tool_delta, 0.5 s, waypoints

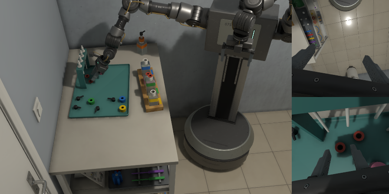R -375 1238 1436, -60 79 -10, -18 -1 98, 45. L 385 891 1114, 0 100 0, 94 0 -35, 110. Base. Camera 1289, -3 71 71, 100 4 0

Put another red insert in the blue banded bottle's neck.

R501497534501501500500 L501501500 B500500500
